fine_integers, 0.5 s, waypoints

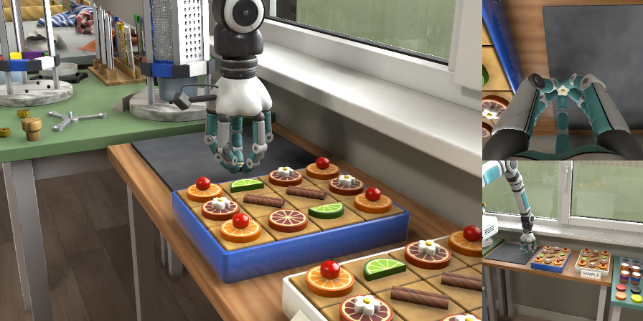R 599 -70 41, 0 0 -100, 82 58 0, 19, tips 0 -17 146, 16 -6 146, 11 14 146, -11 15 146, -16 -5 146. Base. Camera 212 -940 400, 38 85 -35, 91 -41 -1
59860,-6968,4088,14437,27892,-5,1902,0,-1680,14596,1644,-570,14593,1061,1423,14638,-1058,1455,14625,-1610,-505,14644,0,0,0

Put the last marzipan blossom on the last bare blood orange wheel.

59850,-6987,5089,14444,27907,-15,440,0,-1270,14406,1128,-375,14317,708,1011,14380,-694,983,14311,-1026,-275,14347,-4,24,2
